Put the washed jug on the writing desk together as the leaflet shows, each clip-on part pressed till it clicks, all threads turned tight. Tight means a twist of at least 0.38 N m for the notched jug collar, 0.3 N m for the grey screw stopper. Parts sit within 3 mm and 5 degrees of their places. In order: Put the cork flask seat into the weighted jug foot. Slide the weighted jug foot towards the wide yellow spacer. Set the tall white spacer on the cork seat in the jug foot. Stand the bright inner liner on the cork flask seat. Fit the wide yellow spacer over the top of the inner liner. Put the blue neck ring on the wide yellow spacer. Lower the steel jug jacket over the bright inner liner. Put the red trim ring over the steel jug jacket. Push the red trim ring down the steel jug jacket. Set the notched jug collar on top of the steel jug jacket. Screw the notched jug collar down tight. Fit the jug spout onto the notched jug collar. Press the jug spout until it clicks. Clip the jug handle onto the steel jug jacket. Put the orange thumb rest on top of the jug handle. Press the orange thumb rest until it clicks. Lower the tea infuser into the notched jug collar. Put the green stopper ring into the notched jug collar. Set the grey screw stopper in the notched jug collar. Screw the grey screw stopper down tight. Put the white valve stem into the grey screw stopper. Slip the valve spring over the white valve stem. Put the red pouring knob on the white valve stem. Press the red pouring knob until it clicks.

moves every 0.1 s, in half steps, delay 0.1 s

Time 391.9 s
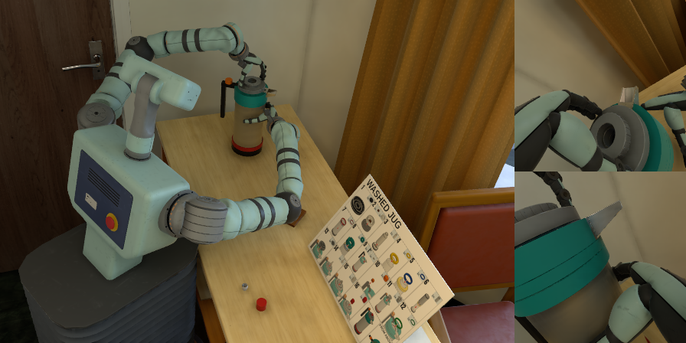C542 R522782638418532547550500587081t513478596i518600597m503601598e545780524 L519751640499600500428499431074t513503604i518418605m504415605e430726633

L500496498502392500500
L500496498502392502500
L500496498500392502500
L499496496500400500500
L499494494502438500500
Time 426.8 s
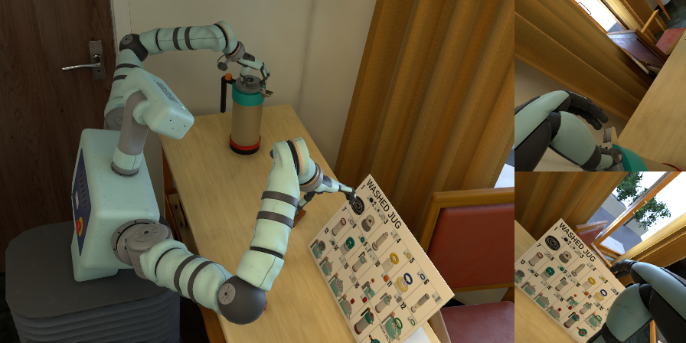C542 R557722469500600500595500532081t512468589i518610590m503610591e513719402 L521743620510599510401511492036t512485604i520436605m506437605e426725635

L520514396496532503500
L516520397498530502500
L514522397498528502500
L512524398496526503500
L510528398496524503500
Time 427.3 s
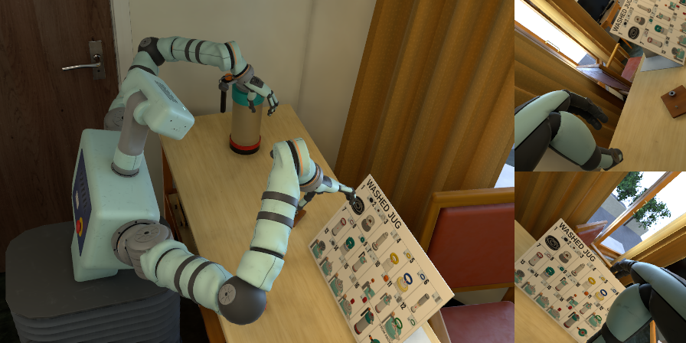C542 R557722469500600500595500532081t512468589i518610590m503610591e513719402 L527750589509599505403508523036t512485604i520436605m506437605e444728633

L507532401498524502500
L505534401498522502500
L502534400498518500500
L498536400498516502500
L497538403498514502500
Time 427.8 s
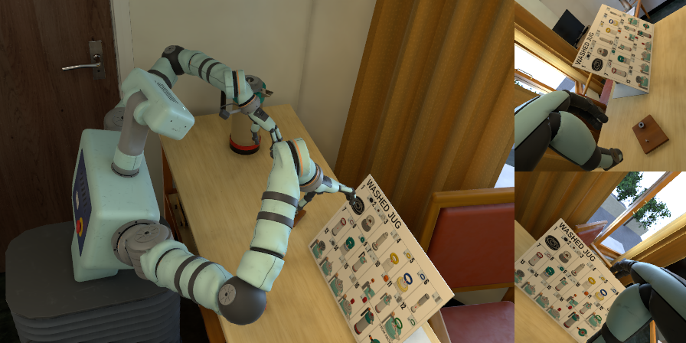C542 R557722469500600500595500532081t512468589i518610590m503610591e513719402 L530758564508600503409506541036t512485604i520436605m506437605e459731629

L495540403498512502500
L493542404498512502500
L491544404498510502500
L487544407498506502500
L486546407498504502500
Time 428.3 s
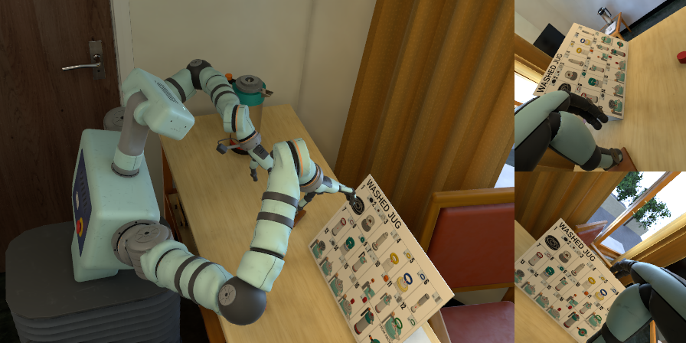C542 R557722468500600500595500532081t512468589i518610590m503610591e513719402 L529772534504600501414503551036t512485604i520436605m506437605e482736613

L486546407498504502500
L484548409
L482550412498500502500
L482552412498498502500
L481556414498498502500
